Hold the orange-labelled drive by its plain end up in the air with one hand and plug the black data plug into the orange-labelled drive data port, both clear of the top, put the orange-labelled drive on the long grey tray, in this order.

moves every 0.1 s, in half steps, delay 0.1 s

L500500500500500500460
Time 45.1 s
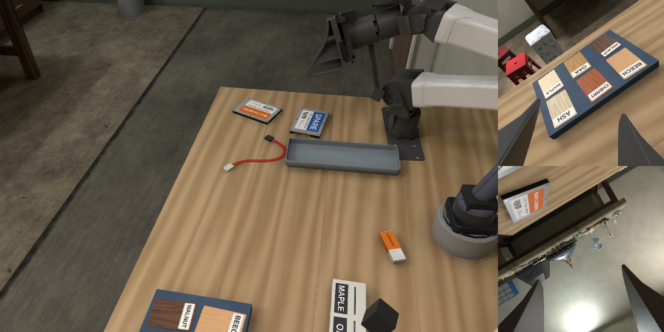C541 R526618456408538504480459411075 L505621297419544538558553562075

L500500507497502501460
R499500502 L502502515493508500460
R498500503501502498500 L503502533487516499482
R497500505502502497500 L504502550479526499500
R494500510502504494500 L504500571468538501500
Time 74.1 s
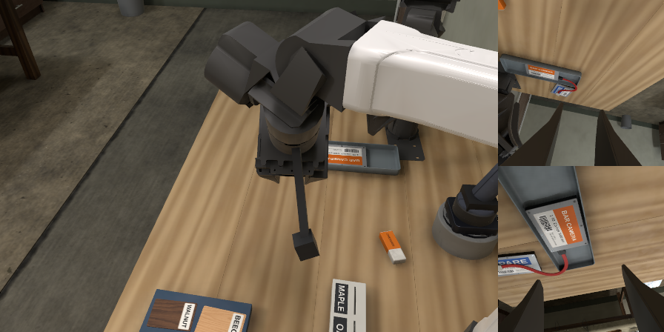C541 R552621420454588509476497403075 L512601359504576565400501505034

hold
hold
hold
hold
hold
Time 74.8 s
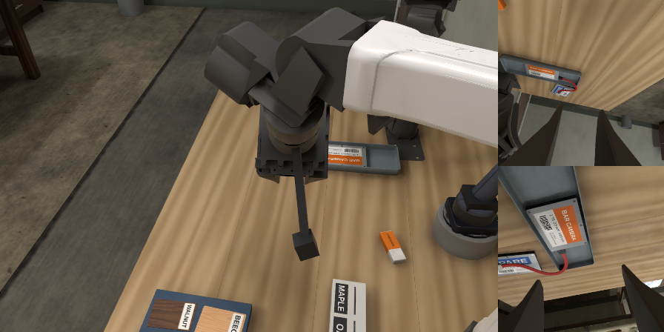C541 R552621420454588509476497403075 L512601359504576565400501505034

done
